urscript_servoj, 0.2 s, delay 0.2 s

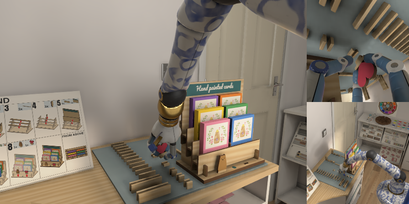R joints -14 51 -19 92 16 14 -12, 682 -33 71, 44 -16 -88, 90 8 43, 25, tips 0 -18 146, 19 10 148, -20 10 148. Torso joints 585. Base. Camera 92 325 382, 86 -47 -19, -48 -88 -1
servoj([-0.2480, 0.8827, -0.3403, 1.6006, 0.2814, 0.2435, -0.2131])
rq_move(210)
set_thumb([0.000, -0.018, 0.146])
set_index([0.019, 0.010, 0.148])
set_middle([-0.020, 0.010, 0.148])
set_torso([0.585])
set_base([0.000, 0.000, 0.0000])

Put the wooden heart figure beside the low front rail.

servoj([-0.2481, 0.6421, -0.3049, 1.9795, 0.2681, 0.1311, -0.2418])
rq_move(237)
set_index([0.003, 0.007, 0.141])
set_middle([-0.002, 0.007, 0.141])
set_base([0.000, 0.000, 0.0001])
